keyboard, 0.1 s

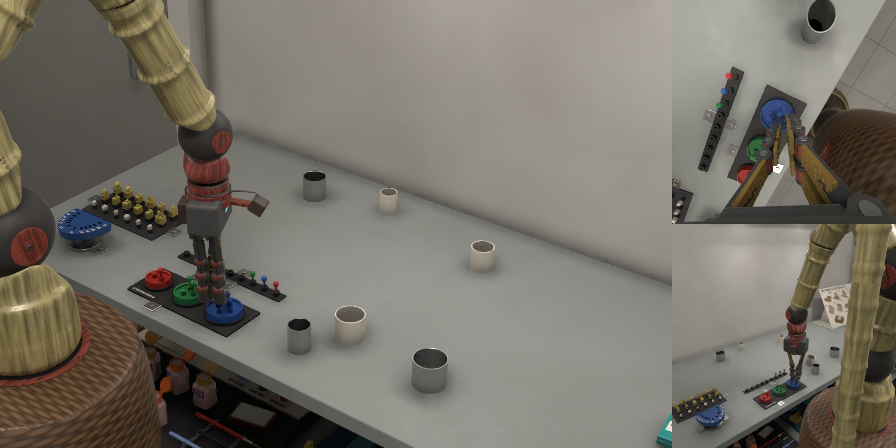R -194 1003 1513, 0 100 -1, -16 -1 -99, 8. Base. Camera 1063, 0 50 86, 100 0 0

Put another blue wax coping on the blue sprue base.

> f2 x1
